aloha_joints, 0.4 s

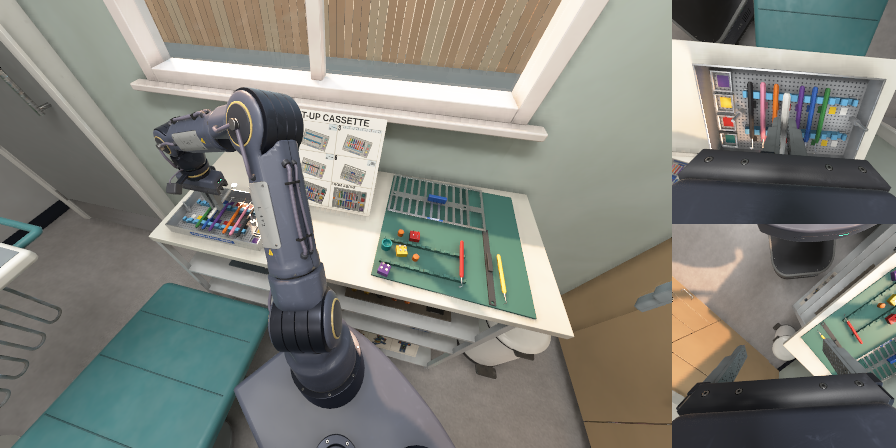R joints -16 13 10 77 -20 99 24, 413 -167 309, 0 0 -100, 0 100 0, 110. L joints 47 22 -64 82 27 70 -74, 43 666 94, 0 -1 -100, -60 80 -1, 9. Torso joints 414. Base. Head 52 52. Camera 19 60 621, 39 49 -78, 78 -62 0
[0.812, 0.383, -1.120, 1.434, 0.466, 1.218, -1.295, 0.08, -0.278, 0.222, 0.183, 1.338, -0.356, 1.735, 0.428, 1.00, 0.414, 0.000, 0.000, 0.000, 0.899, 0.901]

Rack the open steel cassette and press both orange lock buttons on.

[1.293, 0.643, -0.960, 0.968, 0.683, 1.428, -1.393, 0.05, -0.278, 0.223, 0.183, 1.338, -0.357, 1.736, 0.428, 1.00, 0.414, 0.000, 0.000, 0.000, 0.899, 0.901]
